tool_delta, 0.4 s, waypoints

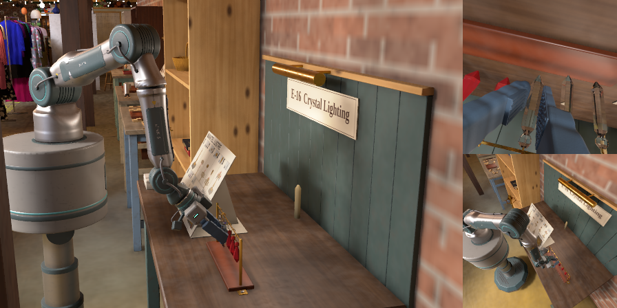R -17 602 1442, 69 72 9, -13 0 99, 15. Base. Camera 681, 0 24 97, 100 0 0

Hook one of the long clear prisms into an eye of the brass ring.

R522506451497500497495 B500500500
